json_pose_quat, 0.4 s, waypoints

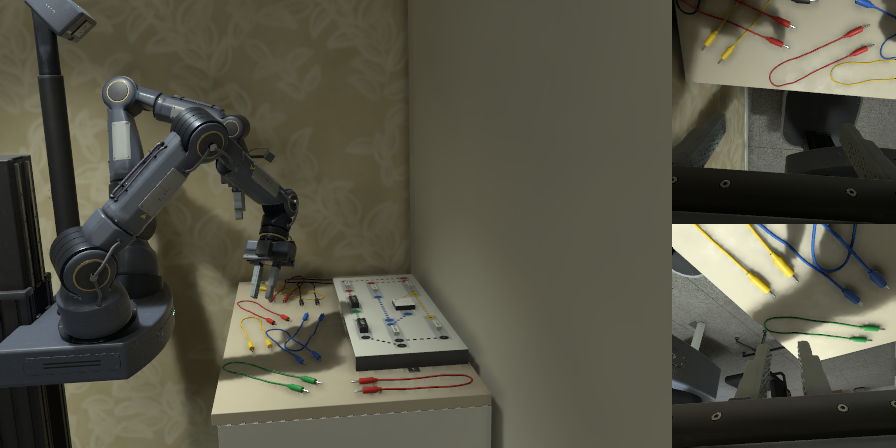R 402 -62 931, -23 -50 -84, 91 -41 0, 26. L 342 256 1067, 0 0 -100, 0 -100 0, 110. Base. Camera 463 -1474 1371, 8 98 -20, 100 -9 -3
{"right": {"position": [0.402, -0.062, 0.931], "rotation": [0.154, 0.805, 0.519, -0.241], "gripper": 0.026}, "left": {"position": [0.342, 0.256, 1.067], "rotation": [0.000, 1.000, 0.000, -0.001], "gripper": 0.110}, "base": [0.000, 0.000, 0.000]}

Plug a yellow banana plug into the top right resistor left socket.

{"right": {"position": [0.409, -0.051, 0.870], "rotation": [0.267, 0.659, 0.649, -0.272]}}
